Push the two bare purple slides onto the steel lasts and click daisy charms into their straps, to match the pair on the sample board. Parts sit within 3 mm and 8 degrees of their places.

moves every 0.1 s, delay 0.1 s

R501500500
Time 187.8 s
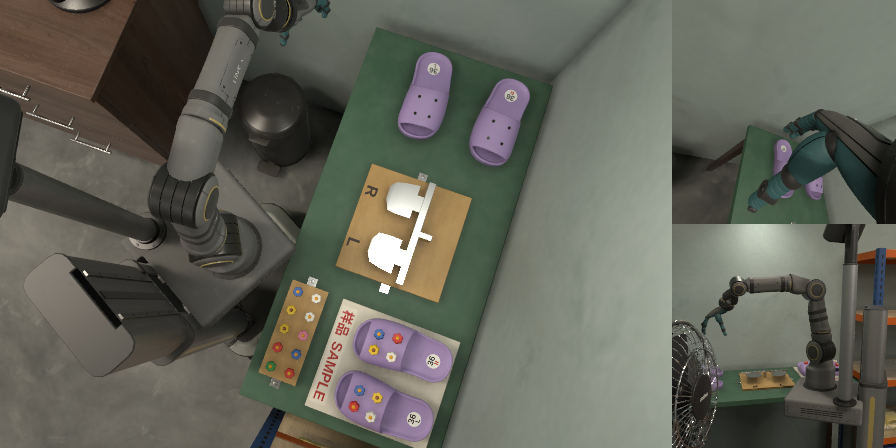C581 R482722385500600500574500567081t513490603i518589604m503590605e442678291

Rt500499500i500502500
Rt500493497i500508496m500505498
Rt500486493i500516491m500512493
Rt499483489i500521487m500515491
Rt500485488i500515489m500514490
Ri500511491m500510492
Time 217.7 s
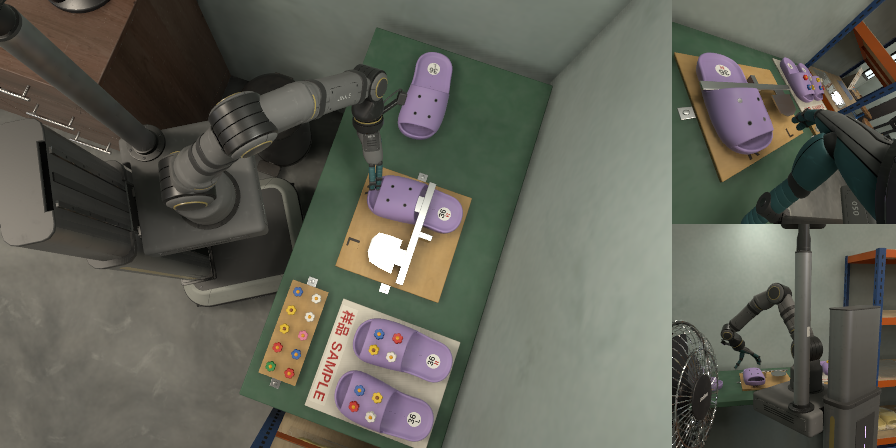C581 R521774335499600500514500401081t513473593i518606593m504605595e462683320

R540499557500472499500t500499499
R541503556501472499500e522526519
R540506556502468498500e519526517
R540509556503465497500e517525514
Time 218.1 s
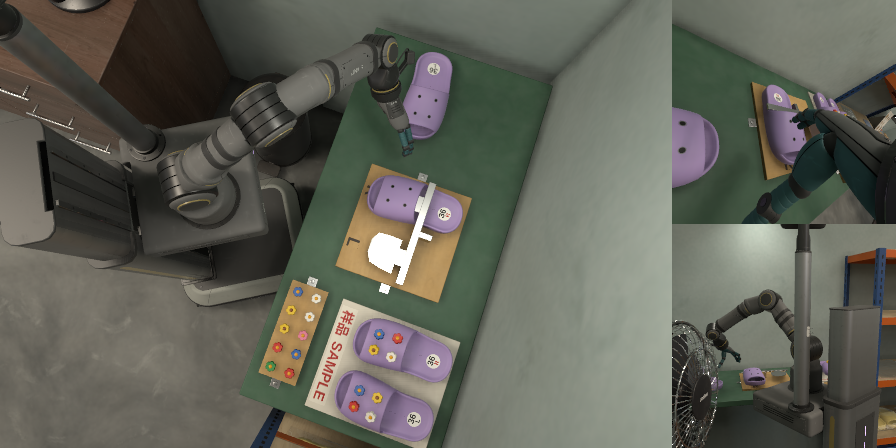C581 R535773354499600500546500411081t513472593i518606593m504607594e469690327

R540511555504462496500
R540513555505461496500
R539514553505462496500
R537515551505463496500
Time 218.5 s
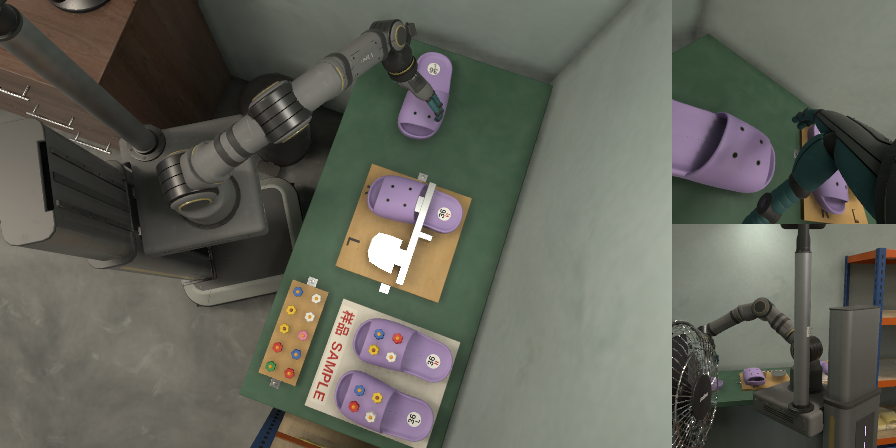C581 R549777373501600504579501439081t513472593i518606593m504607594e475699332

R531513543505469497500
R525510532504476497500
R516506520503485498500
R508503510502492498500
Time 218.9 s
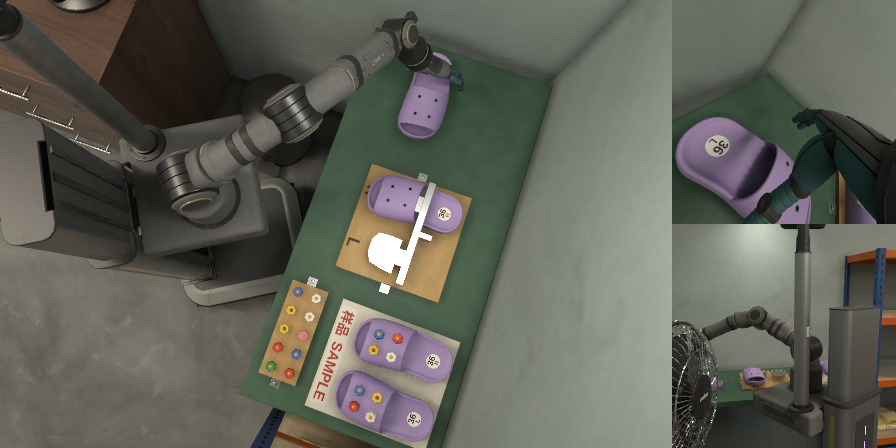C581 R559781387502600508595501470081t513472593i518606593m504607594e479709335

hold
hold
hold
R500508499
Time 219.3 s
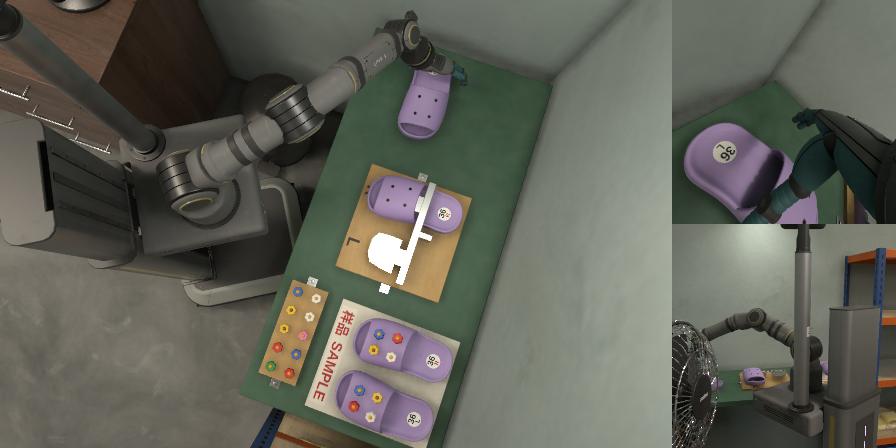C581 R560782389503599510597500474081t513472593i518606593m504607594e480711335

R500517499500499501500
R500527499
R500532499501499500500
R500535499
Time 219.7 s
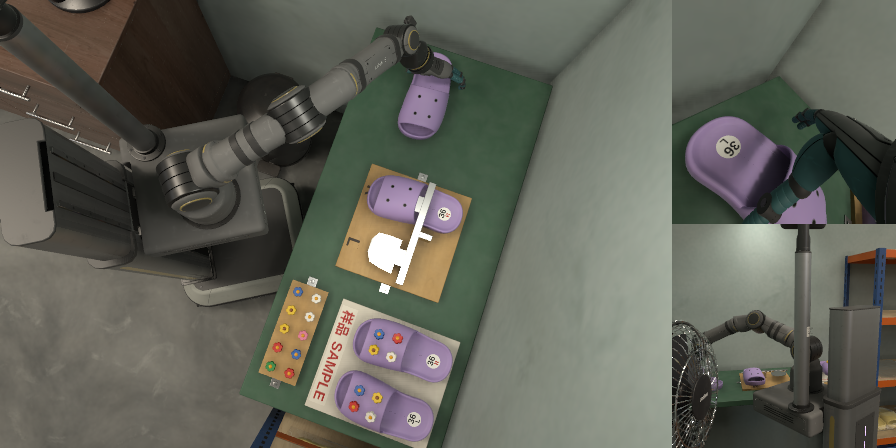C581 R560788389502600510597501475081t513472593i518606593m504607594e481713336

R499534499
R500530499
R500524499
R500514499
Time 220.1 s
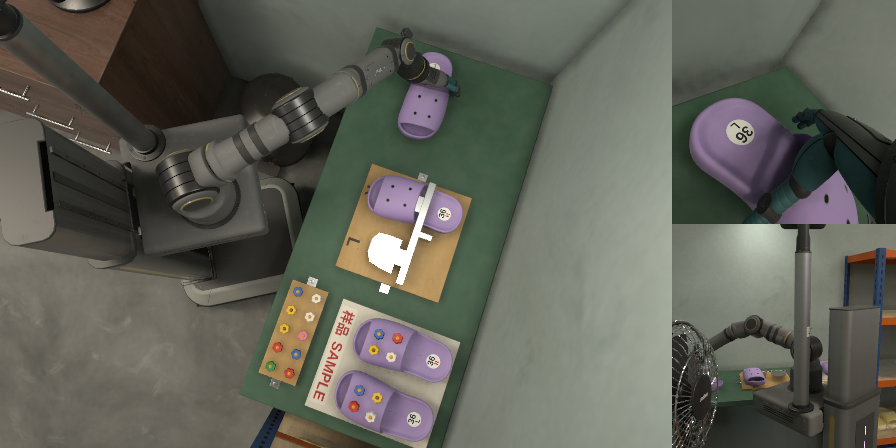C581 R560799389502599511597500475081t513472593i518606593m504607594e482718338

hold
R500501499
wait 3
Rt500503502i500496502m500497502
Rt500505504i500494504m500495504
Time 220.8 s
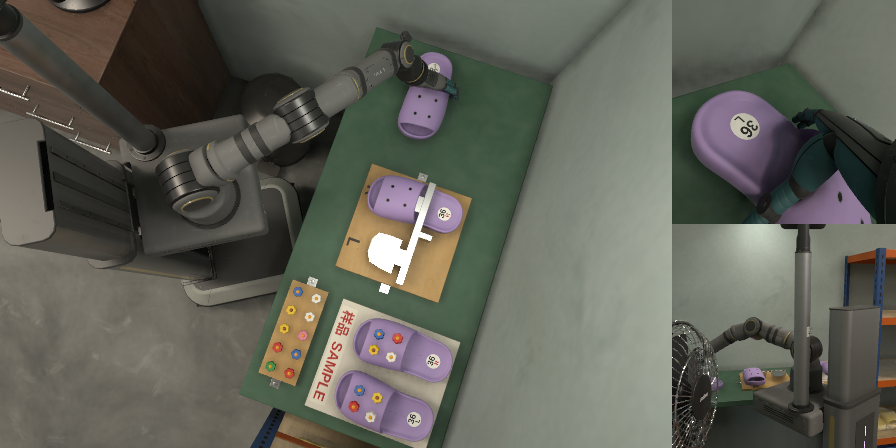C581 R560802389502599511597500475081t513472592i518606593m504606594e482721338

Ri500495504
Rt500504503i500497503m500495504
Ri500496503m500495504
Rt500503502i500494504m500495504
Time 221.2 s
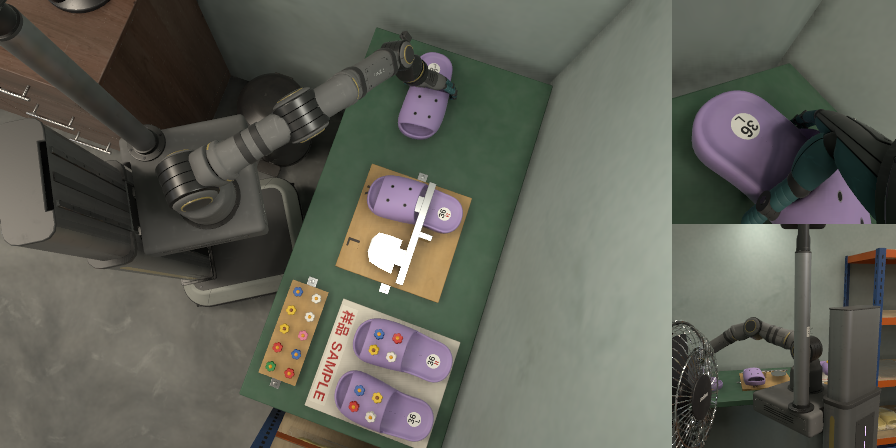C581 R560802389502599511597500475081t513476596i518601597m504601599e482721338

Rt499503502i500494504m500494503
Rt499503502i500494503m500494503
Rt499498499i500495503m500494503
Ri500499500m500495502
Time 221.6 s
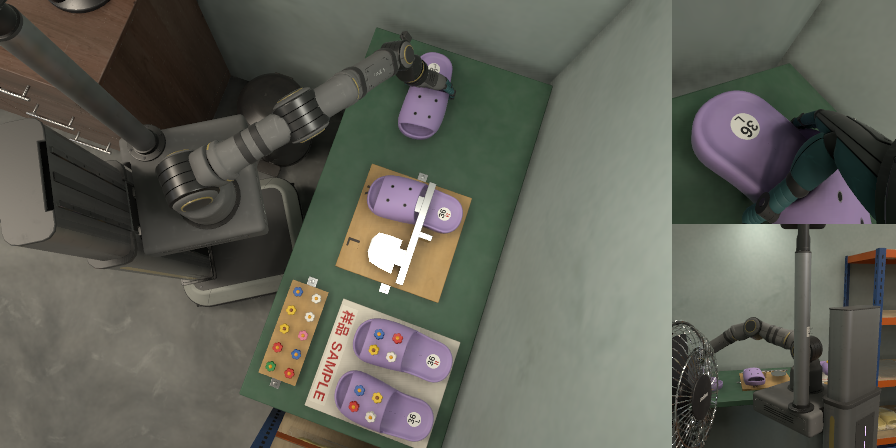C581 R560802389503599511597500475081t513478597i518595601m504594603e482721338

Rt500506502i500496501m500499500
Rt500510504i500495501
Ri500495502m500498500
Ri500495502m500496500
Ri500493503m500494501
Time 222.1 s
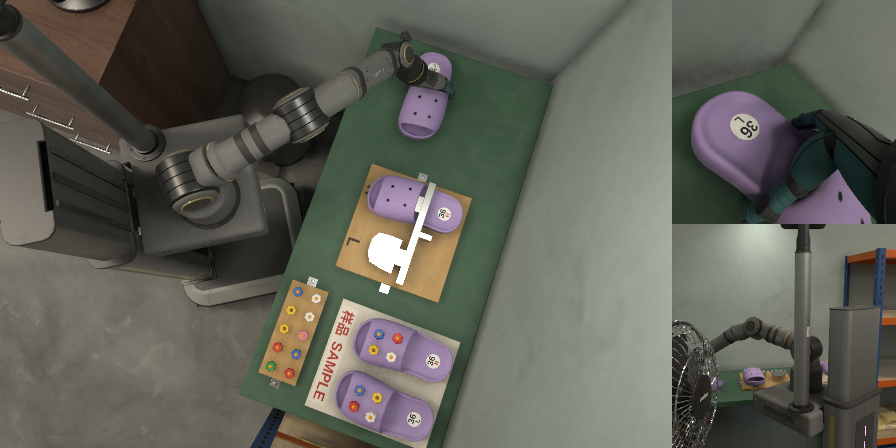C581 R560802389503599511597500475081t513481598i518593601m504594603e482720338

Rt499505502i500492503
Rt499506502i500491503m500494501
hold
Rt499507503m500495501
Rt499508502i499492502m500495501
Rt499511503i499489503m500493502
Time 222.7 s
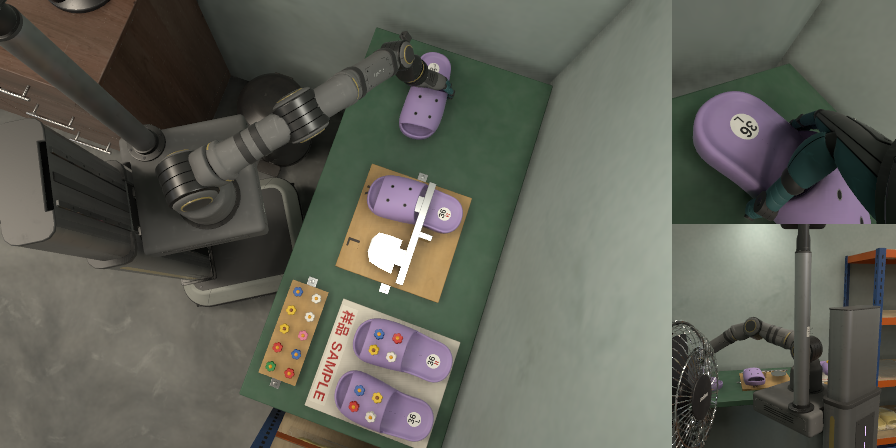C581 R560801389503599511597500475081t513483600i518590603m504590604e482720338

Rt499513504m500492502
Ri500489504m500492502
Rt499513503i500489503m500492501
hold
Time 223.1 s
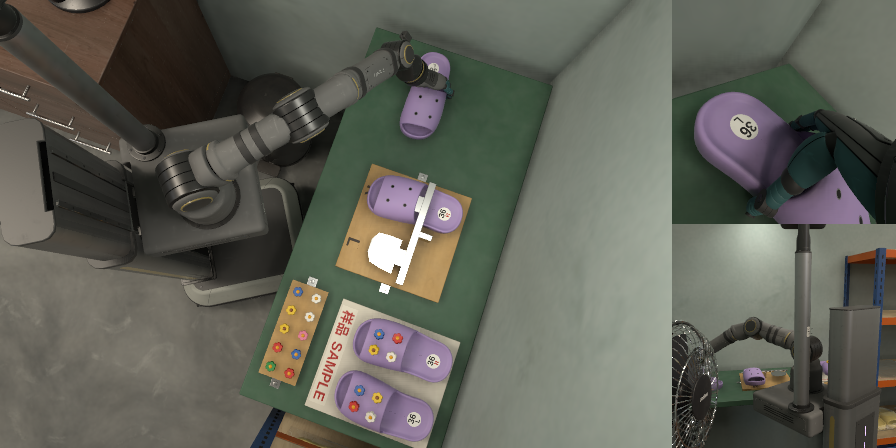C581 R560801389503599511597500475081t513485601i518587604m504587605e482720338

Rt499515503i500488503
hold
Rt499514502i500488502m500493501
Rt499521504i499482503m500488501
Rt499522504i499482503m500488501
Rt500523504i499483503
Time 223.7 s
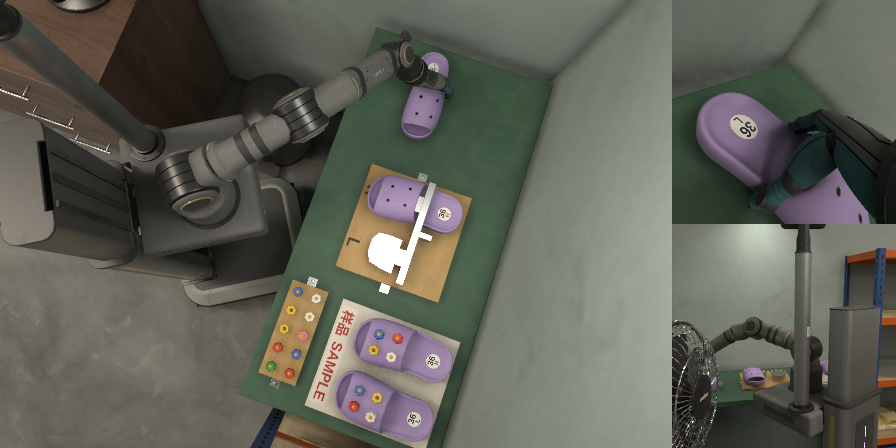C581 R560801389502599511597500475081t513490602i518583606m504583605e482720338

Rt500526504
Rt500528504i500484501
hold
Rt500529503i500484501m500493500
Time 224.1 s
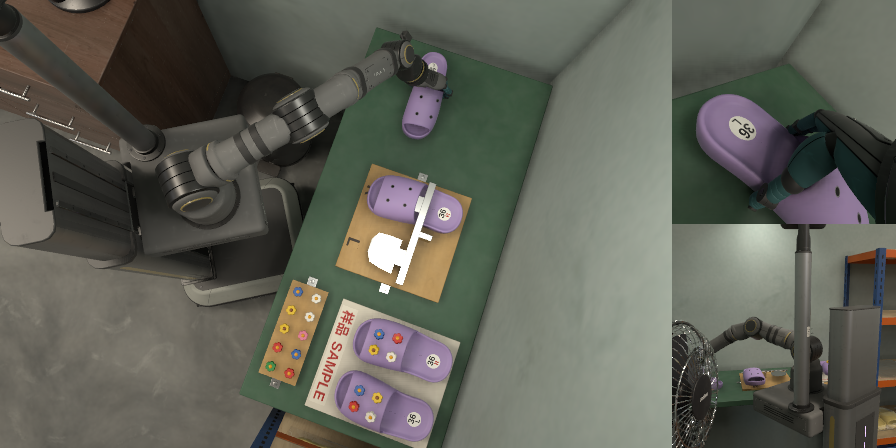C581 R560801389502599511597501475075t512491603i518579607m503578606e482720338

hold
hold
R502494499
R502485499e501493495
R501475500499500499500t501532501i499481497m500489498
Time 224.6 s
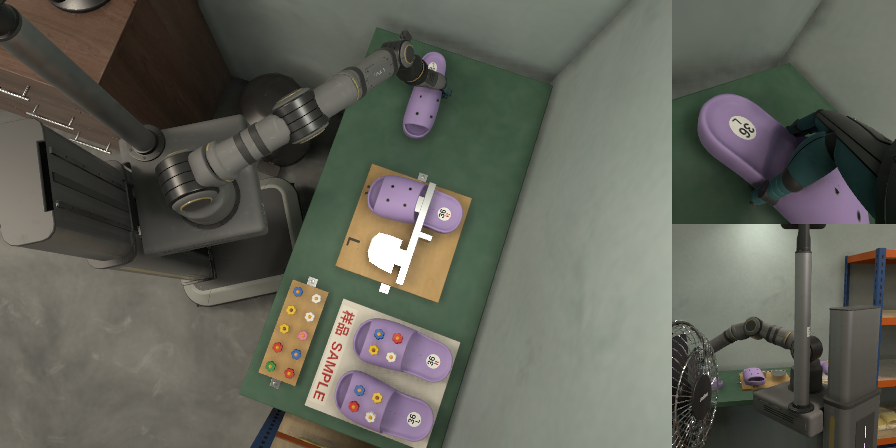C581 R560801389502599511597501475069t512494604i518575607m503576606e482720338

R500466500
R500458500498499500500
R500451500497500501500
R500449500496500501500
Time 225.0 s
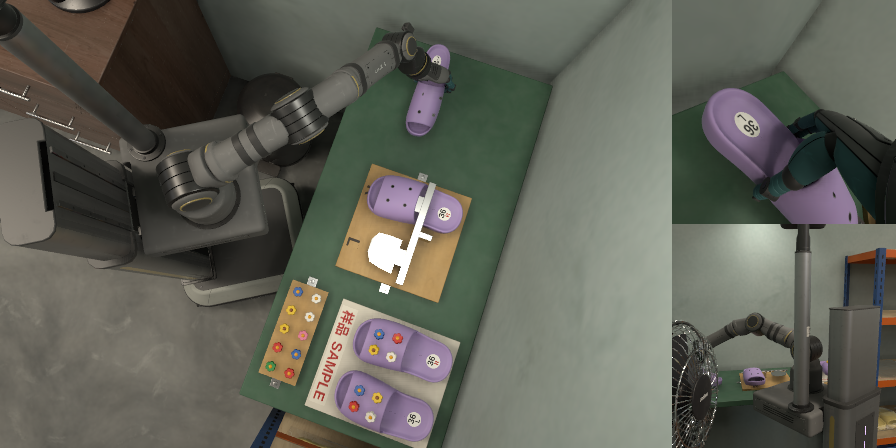C581 R560791389502599510597500475063t512498605i517574606m503575606e481715336

R500452500496500501500
R500461499
R500470499498500501500
R500483499t501528499i500480497m501488499
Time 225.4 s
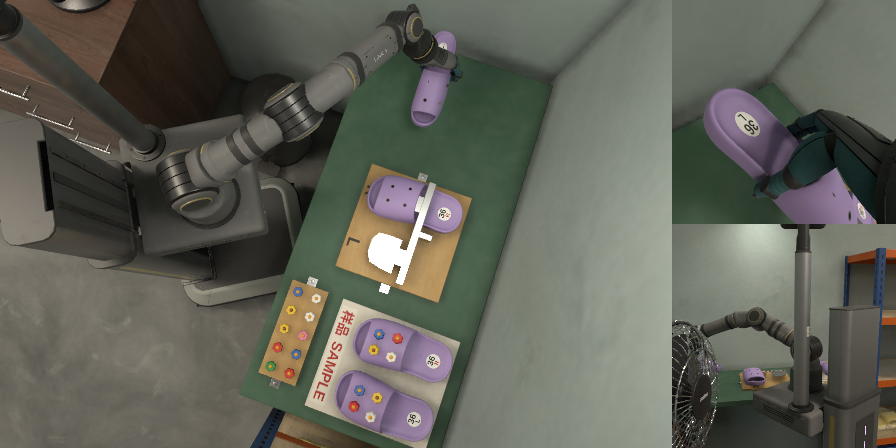C581 R560775389502600506597500475061t512500605i517573606m503575606e479710336

R500491500499500500500
hold
hold
hold
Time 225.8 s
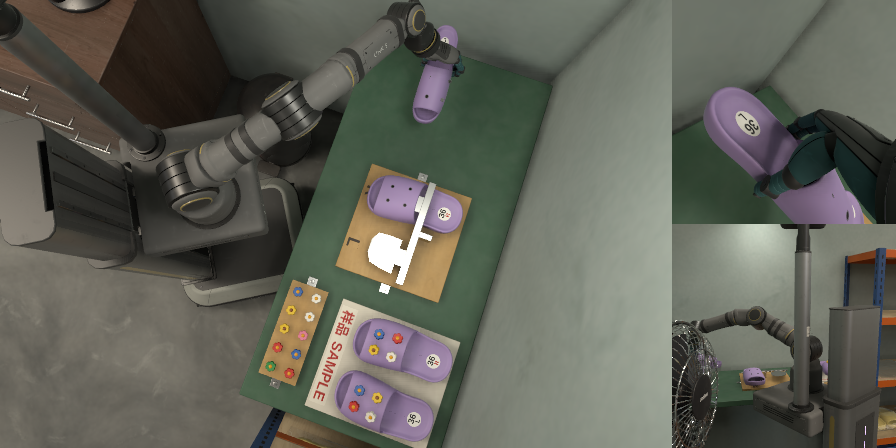C581 R560771389501600504597500476059t512501606i518572606m504574606e479709336

Rt501528498i499481498 B499500499
B492499494
B478498483
R498497498500500500500 B462497472
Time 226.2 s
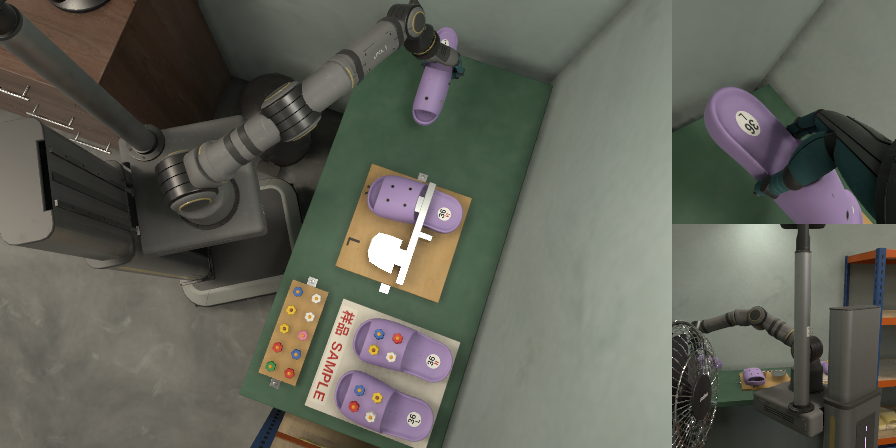C581 R559771387501600504597500474058t513502605i518572606m504573606e478709335

B451496463
B444495458
R500500499 B443496457
B447496460
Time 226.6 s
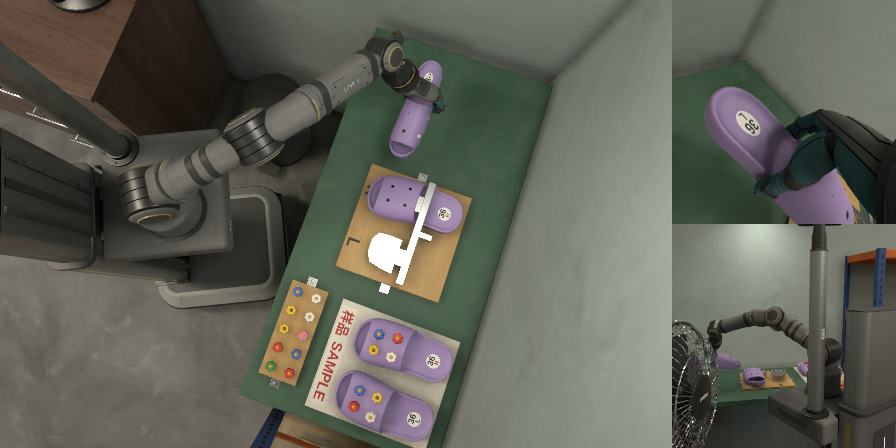C581 R546771364501600504593500464058t513502605i518572606m504573606e462709323

B456496467
B469497477
B484499488
hold
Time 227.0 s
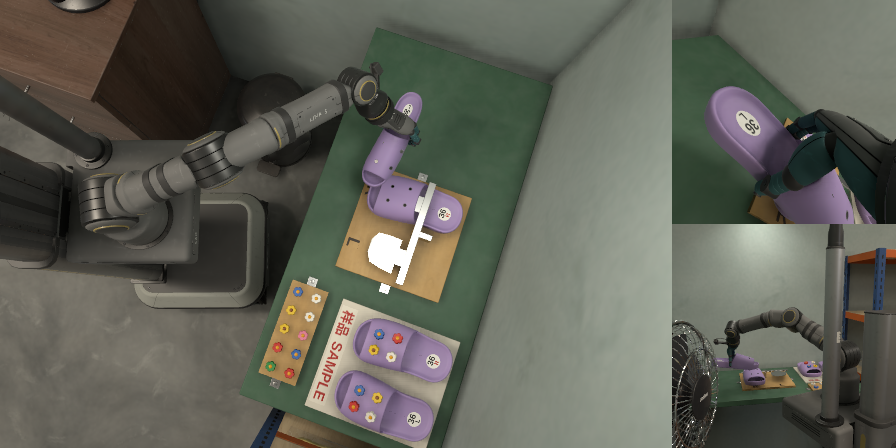C581 R534770347502600504590500456058t513502605i518572606m504573606e445709313

hold
hold
hold
R493499492500506500500
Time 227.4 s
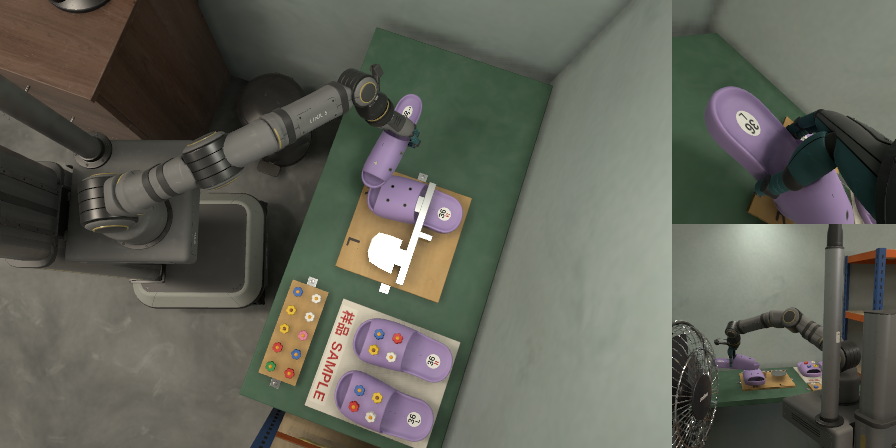C581 R535771347502600504590500456058t513502605i518572606m504573606e444709313

R487500483500513500500
R477500470500522500500
R469500462500528500500
R463500455500534500500
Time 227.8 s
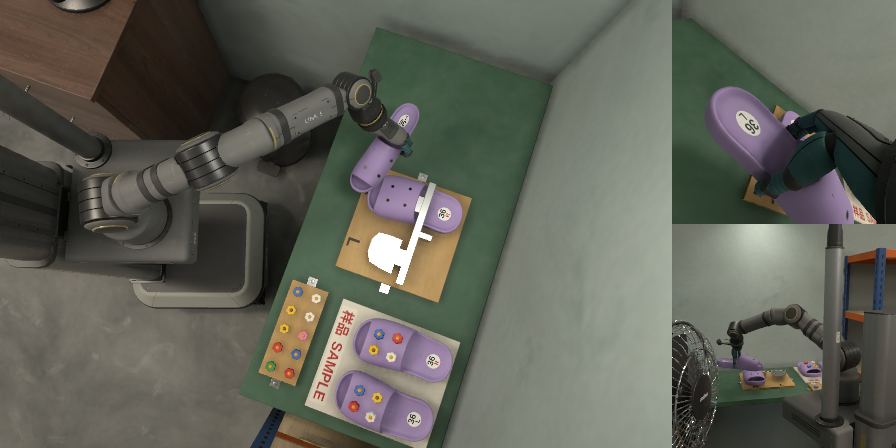C581 R530771341503600504581500441058t513502605i518572606m504573606e443705311

R461501451499537501500
R460502449499538501500
R460503449499538502500
R459504449500539503500
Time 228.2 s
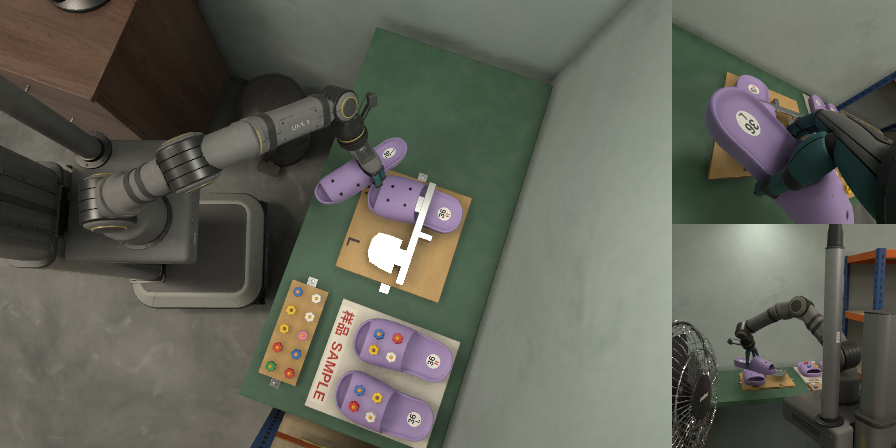C581 R517772325504600502550500413058t513502605i518572606m504573606e437696308

R460505450500539505500e495492485
R460506450500539506500e497494483
R461508450500538507500
R463512453500538507500
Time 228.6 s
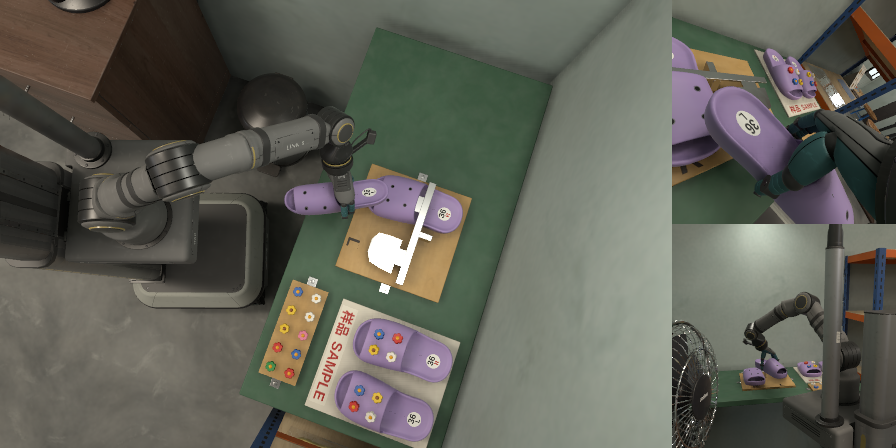C581 R503774308500600502506502400058t513502605i518572606m504573606e435692303

R467519458501536507500
R476530468501526505500
R485539478500514503500
R493538488
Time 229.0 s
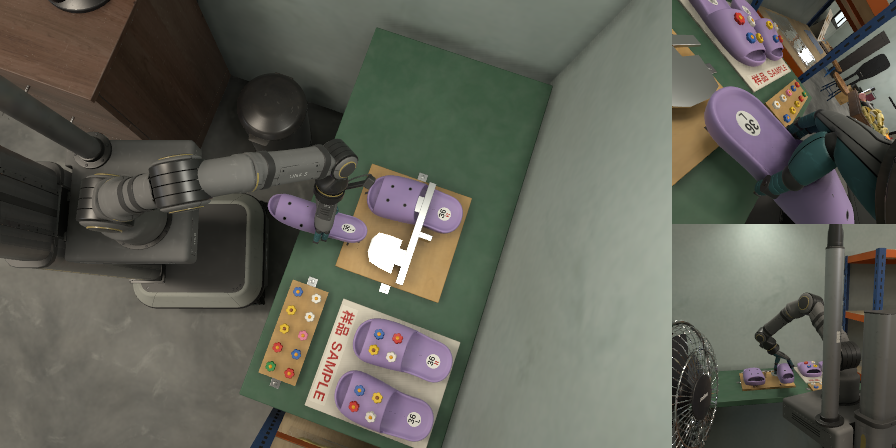C581 R492781295495600504469502405058t513502605i518572606m504573606e436693298

R497530495
R499518499
R500508499
hold
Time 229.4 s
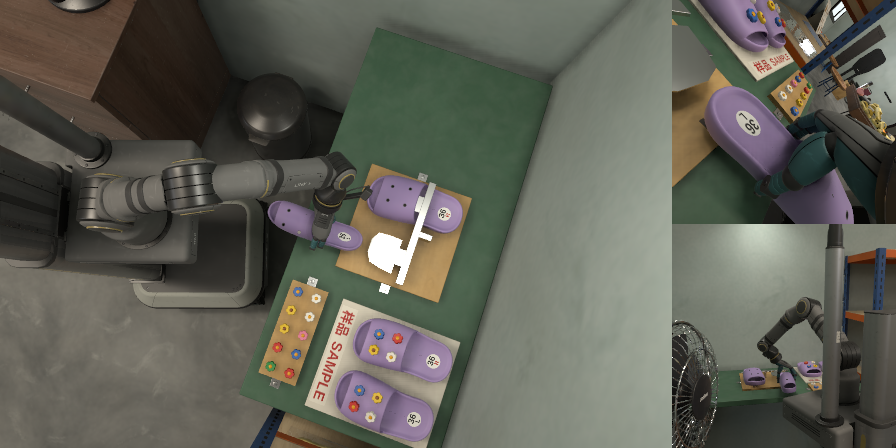C581 R491791293494600503467501406058t513502605i518572606m504573606e439697298

hold
hold
R502503500502500503500
R504506499503500506500
R507511498504500510500
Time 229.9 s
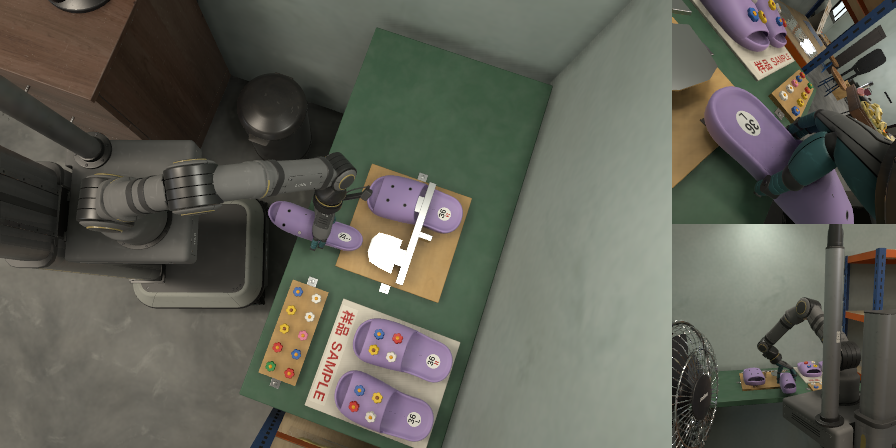C581 R491792293494600504467501406058t513502605i518572606m504573606e440698298

R511512497505500512500
R518510494
R525506491
R530503489500500499500
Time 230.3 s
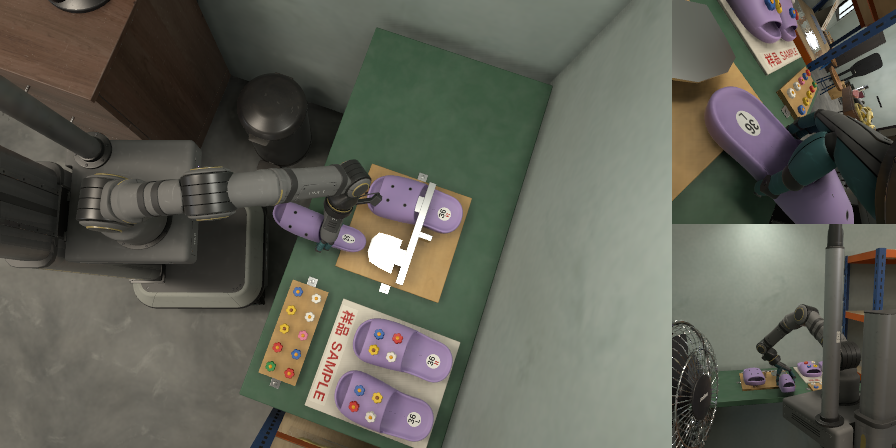C581 R495795293482598509467502406058t513502605i518572606m504573606e445707297

R533502489499500497500
R534502488498500496500
R534502487498500495500
R531502489498500495500
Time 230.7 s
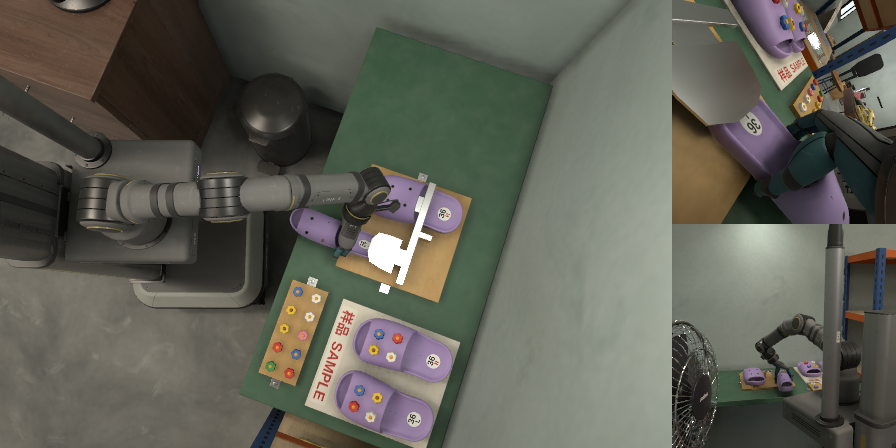C581 R505796289484598508467502406058t513502605i518572606m504573606e449717298

R526501491
R516501494499500497500
hold
hold
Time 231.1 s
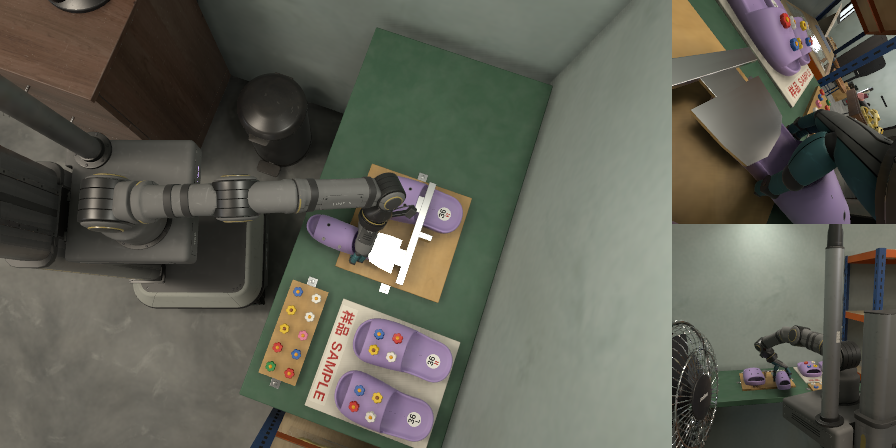C581 R515797286488599507467502406058t513502605i518572606m504573606e451729300

hold
hold
Rt501514501i499490500m500494500
Rt499500500i500499500m500499500
Rt500499500i500501500m500501500
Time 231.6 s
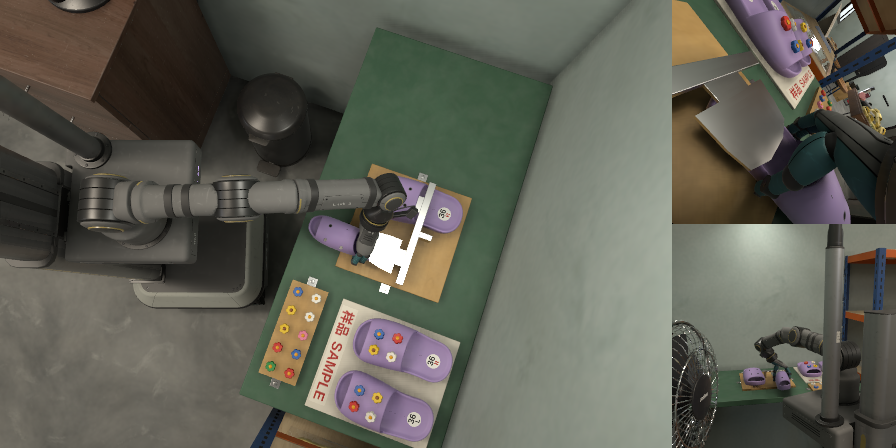C581 R515797285489599506467502406060t513501605i518573606m504574606e451729300

Rt500499500i500501500m500502500
Rt500500501i500502500m500502500
Rt500499501i500502500m500502500
Rt500492498i500512499m500513499
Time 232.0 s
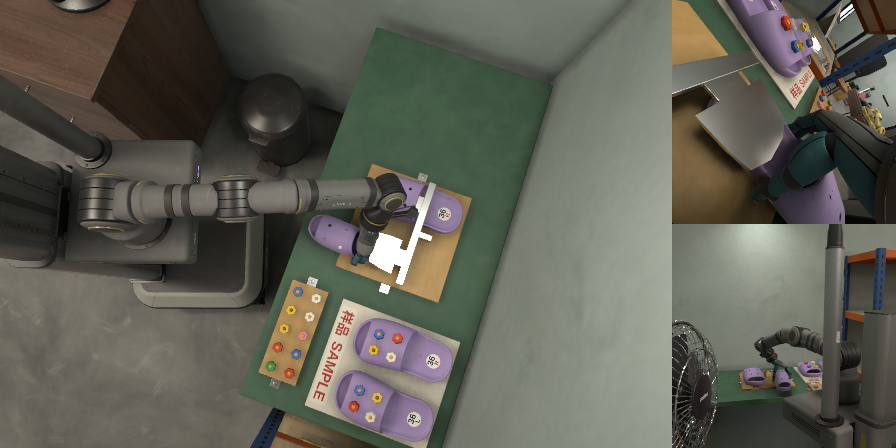C581 R515797285489599506467502406067t513497605i518576606m504577607e451729300

Rt500485494i500519496m500519497
Rt500477488i500525490m500521493
Rt501480488i499524486m500518490
Rt499488491i500514490m500510492
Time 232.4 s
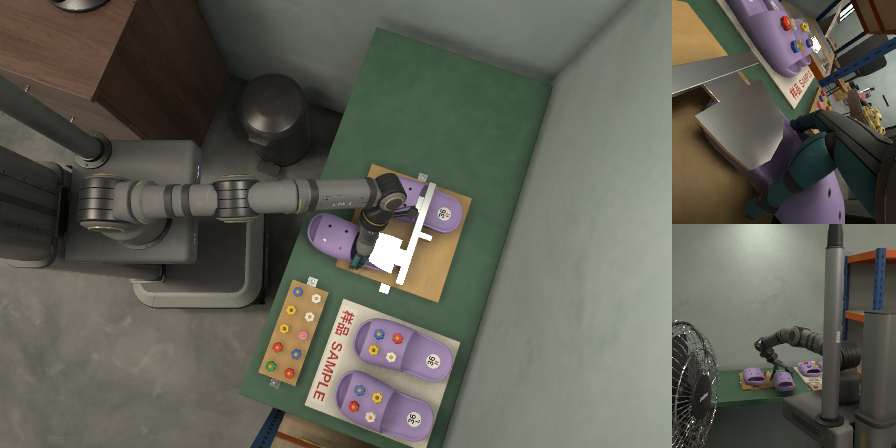C581 R515797285489599506467502406081t513479599i518598600m504596602e451729300

Rt499496496i500508494m500507494
Rt500501500i501502497
Ri500501498
Ri500502498
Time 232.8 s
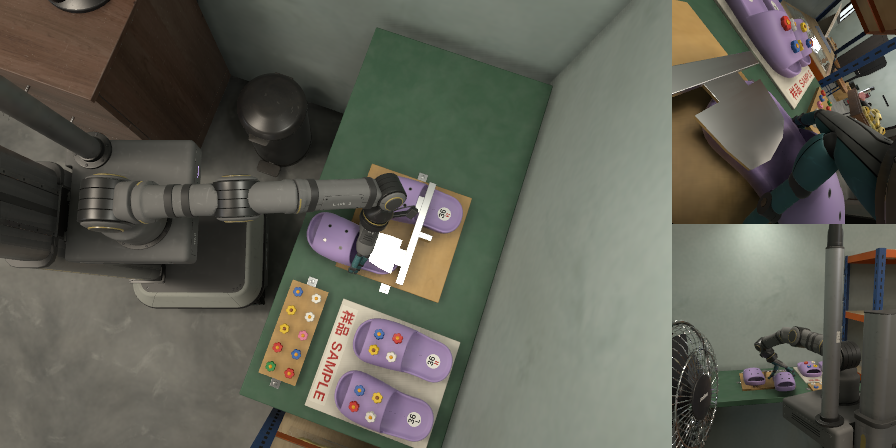C581 R515797285489599506467502406081t513473593i518605596m504606595e451729300

Ri500502497
Ri500503495
Ri501503494
Ri501502496
Ri500499500
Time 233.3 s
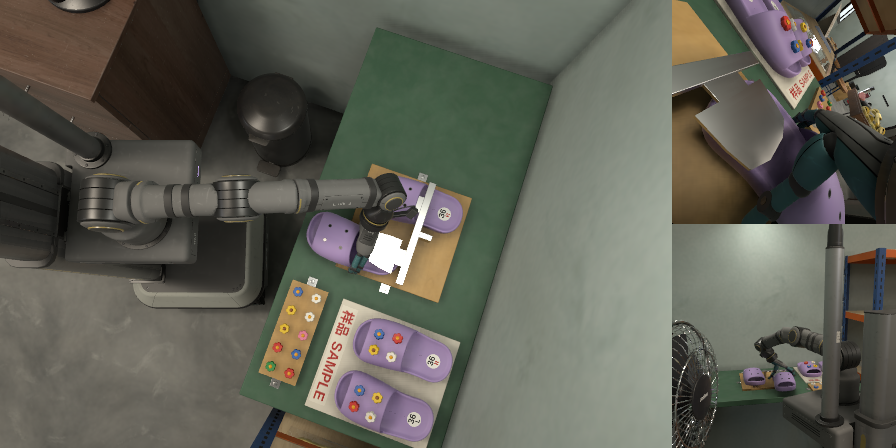C581 R515797285489599506467502406081t513474593i518607592m504606595e451729300

hold
hold
hold
R500488500t500501501i500498502m500497502
R499475500500500499500t500506505i500493506m500492506
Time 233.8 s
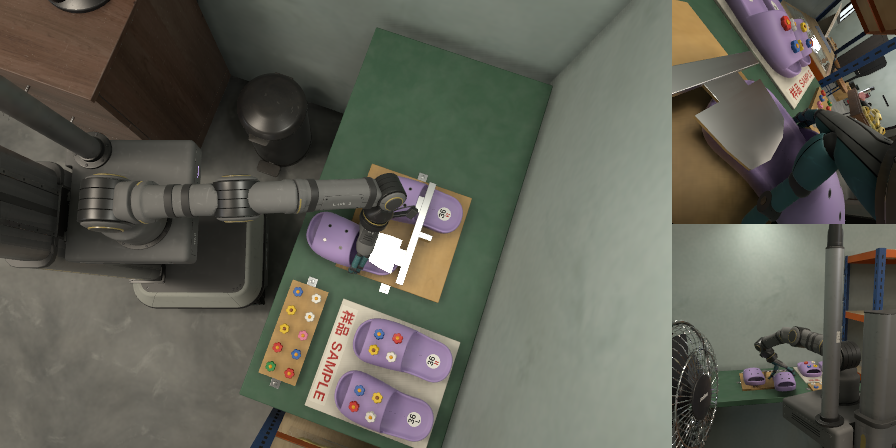C581 R515797285489599506467502406081t513474593i518605593m504606595e451729300

R497457501499500498500t500510507i500488508m500488508e492464494
R492448503498500497500t500510506i500486508m500501499
R476457509498500496500t500508504i500485507
R459474516498500496500i500488504
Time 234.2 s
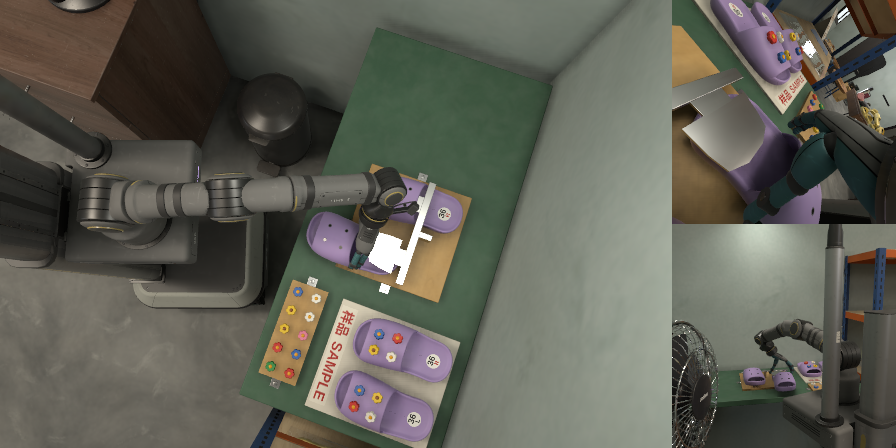C581 R515786286491599505467502406081t513481599i518595601m504597601e450719298

R444492522498500496500t500504502i500490503
R436502524498500497500t500505502i500492501
R434508525498500497500t500506503i500489501
R435512524498500497500t500509503i500490500e470466505
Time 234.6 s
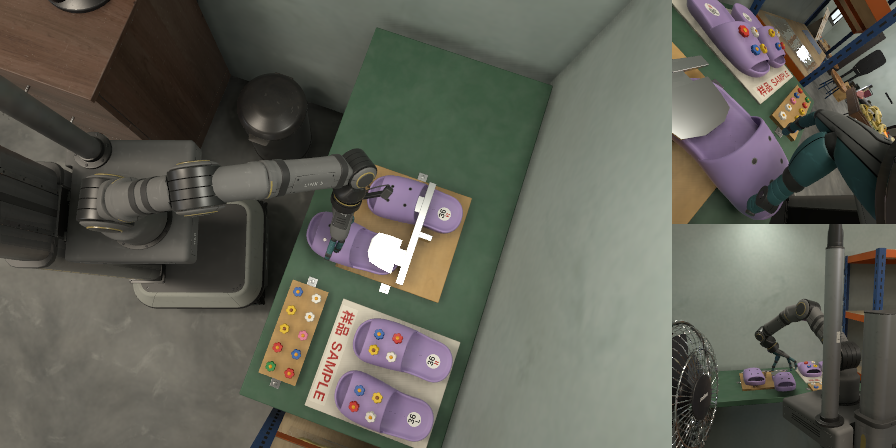C581 R499780292497600503467501405081t513487602i518582605m504605596e439697298

R444524521t500509502i500496500
R457535517499501499500t500508501i500497500
R472539511
R484534505t500505500
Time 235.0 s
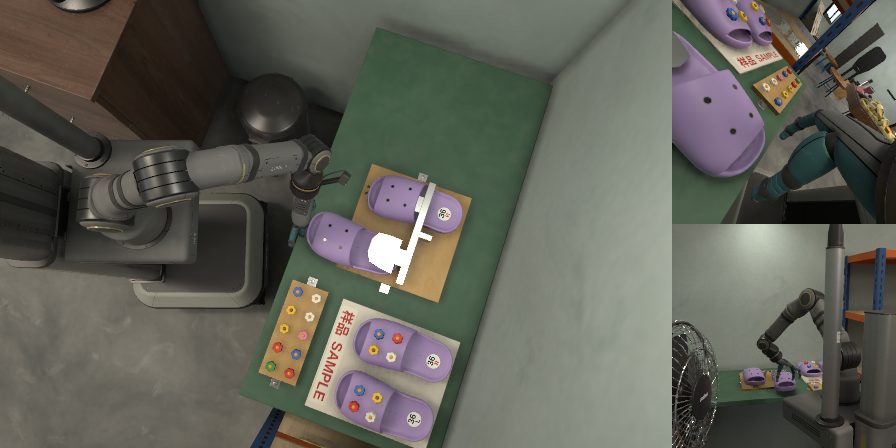C581 R479787300500600500468500405079t513497605i518574606m504605596e431689300

R493522502i500501500
R498511500t500506501i500496500m500497502
Rt499499499i500500499m500498501
Rt499502500i500499500m500493505
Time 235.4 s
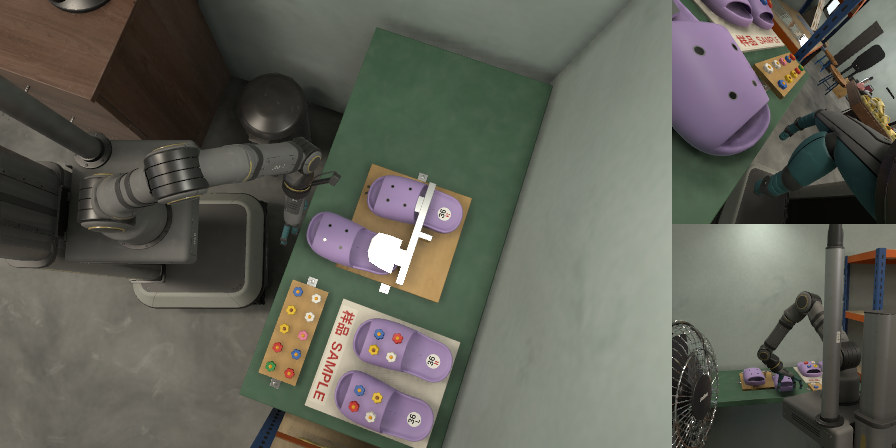C581 R475796301500600500467500406073t513502605i518572606m504604596e434692302

Rt500501499m500489507
Rt500503499m500489507
Rt500503500m500488505
Rm500488503
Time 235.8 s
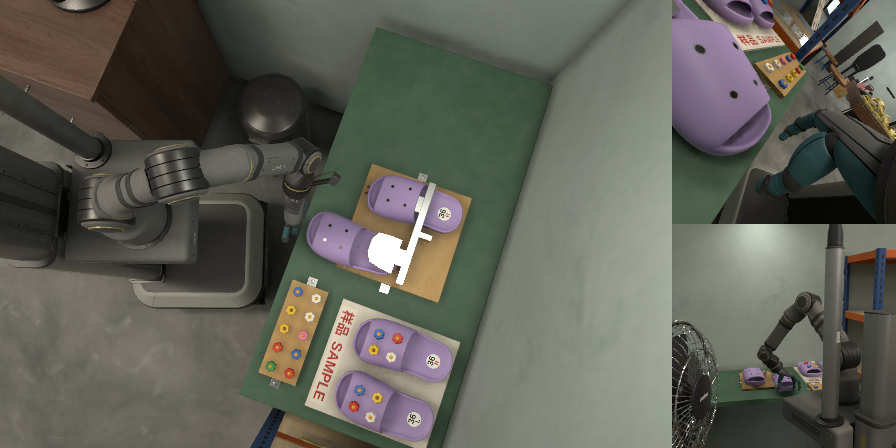C581 R475796301500600500467500406066t513505605i518571606m504594603e434692302

R505500498m500489501
R515500494t500501500m500489501
R525500490m500488500
R533500488500499500500t500509499i500494499m500498500
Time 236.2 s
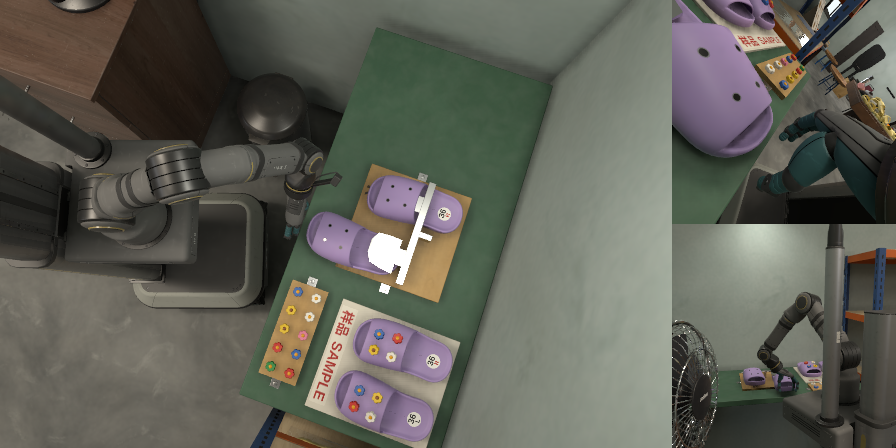C581 R477796301500600500467500406057t513506605i518571606m504581605e435693302

R537500486t501522497i500486498m500496500
R540499486t500499500i500501500m499497500
R540499486e515522493
R540500486i500511501
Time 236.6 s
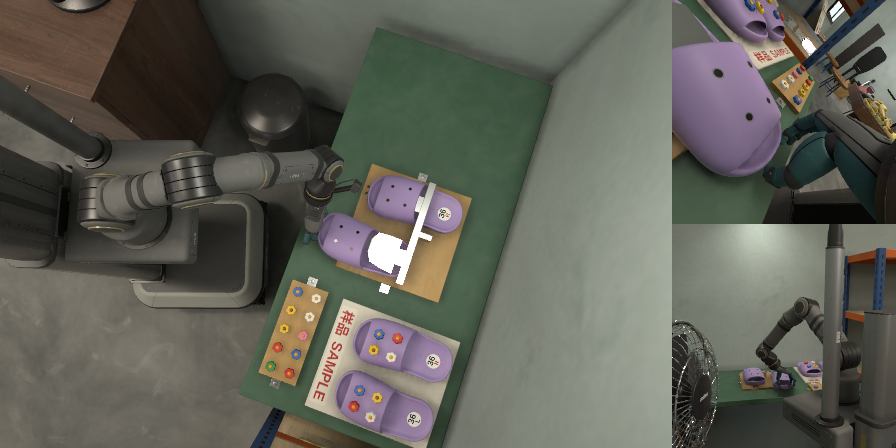C581 R489796297499600500467500405036t513520604i517563605m504575606e440698301

R537500486i501507500
R533500488
R527500490
R521500492
